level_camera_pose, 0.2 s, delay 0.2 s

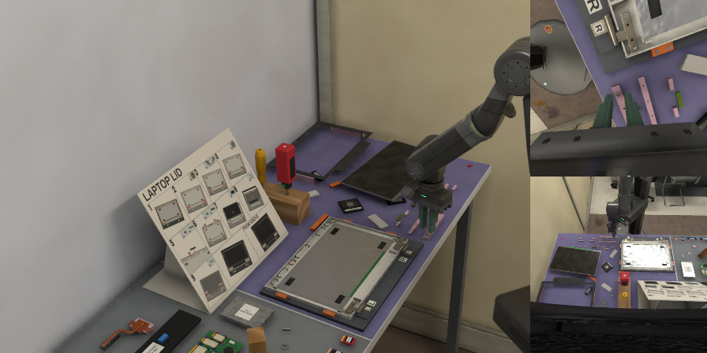R 358 1103 1520, 0 100 0, -67 0 74, 18. Base. Camera 1142, -4 52 86, 100 7 0
R589776630500600500433500574018 B500500500

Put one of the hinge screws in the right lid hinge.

R589777630
